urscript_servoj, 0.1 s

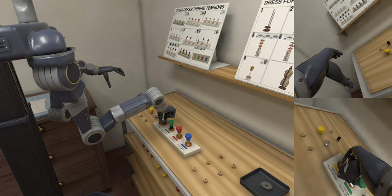R joints -50 25 50 85 4 -69 -31, 523 -37 44, -1 8 -100, 87 50 3, 10, tips 18 29 107, 18 63 108, 6 45 63, -10 43 56, -22 41 51. L joints 22 -7 30 127 52 -72 -43, 399 351 201, 50 0 -87, -87 0 -50, 96, tips 15 12 123, 21 -106 124, 4 -106 125, -13 -107 122, -28 -104 102. Torso joints 588. Base. Camera 93 -819 589, 36 84 -41, 90 -43 -8
servoj([-0.8731, 0.4338, 0.8699, 1.4832, 0.0712, -1.2123, -0.5462]) # right
rq_move(227) # right
set_thumb([0.018, 0.029, 0.107]) # right
set_index([0.018, 0.063, 0.108]) # right
set_middle([0.006, 0.045, 0.063]) # right
set_ring([-0.010, 0.043, 0.056]) # right
set_little([-0.022, 0.041, 0.051]) # right
servoj([0.3830, -0.1215, 0.5179, 2.2202, 0.8999, -1.2571, -0.7537]) # left
rq_move(0) # left
set_thumb([0.015, 0.012, 0.123]) # left
set_index([0.021, -0.106, 0.124]) # left
set_middle([0.004, -0.106, 0.125]) # left
set_ring([-0.013, -0.107, 0.122]) # left
set_little([-0.028, -0.104, 0.102]) # left
set_torso([0.588])
set_base([0.000, 0.000, 0.0000])

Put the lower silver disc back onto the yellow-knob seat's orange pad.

servoj([-0.8735, 0.4224, 0.8708, 1.4653, 0.0811, -1.1863, -0.5500]) # right
rq_move(255) # right
set_thumb([0.018, 0.037, 0.103]) # right
set_index([0.020, 0.053, 0.103]) # right
set_middle([0.007, 0.045, 0.063]) # right
set_little([-0.021, 0.041, 0.051]) # right
